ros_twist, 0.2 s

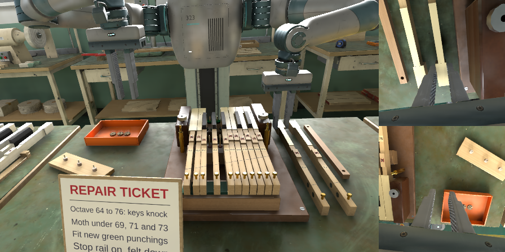R 581 -211 170, 0 0 -100, -10 -99 0, 28. L 482 228 13, 0 0 -100, -1 -100 0, 22. Camera 1178 0 372, -89 -8 -45, -6 100 -7

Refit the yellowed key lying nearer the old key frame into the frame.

right_twist: {linear: {x: 0.000, y: 0.000, z: 0.000}, angular: {x: 0.00, y: 0.00, z: 0.00}}
right_gripper: {position: 0.028}
left_twist: {linear: {x: -0.002, y: -0.003, z: 0.157}, angular: {x: 0.00, y: 0.00, z: 0.00}}
left_gripper: {position: 0.000}
